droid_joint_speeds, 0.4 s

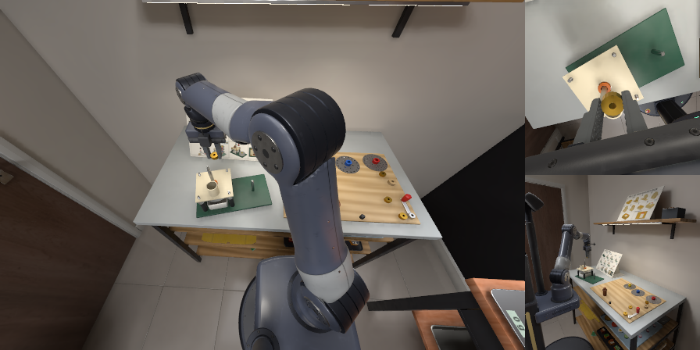R joints -41 34 62 0 84 -140, 445 337 244, 0 -1 -100, 2 -100 1, 27. Torso joints 521. Base. Camera 16 157 680, 62 2 -78, 3 -100 0

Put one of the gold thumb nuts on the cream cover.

[-0.22, 0.51, -0.74, -0.01, 0.25, -0.03, 0.99, 0.000, 0.000, 0.000, 0.000]
